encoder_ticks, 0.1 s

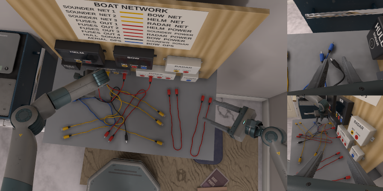R joints 76 79 -87 100 -46 47 -66, 574 -384 263, 36 72 -59, 89 -45 0, 78. L joints 69 18 -92 67 -123 106 148, 650 264 47, -7 59 -81, 99 13 0, 43. Torso joints 828. Base. Camera 394 -110 1271, 21 2 -98, 11 -99 0
2909,2951,1063,3182,1529,2583,1295,78,2833,2257,998,2807,643,3250,3734,43,828,0,0,2048

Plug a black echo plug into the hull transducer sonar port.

2909,2951,1063,3181,1530,2584,1295,78,2813,2246,995,2768,634,3226,3737,43,828,0,0,2048
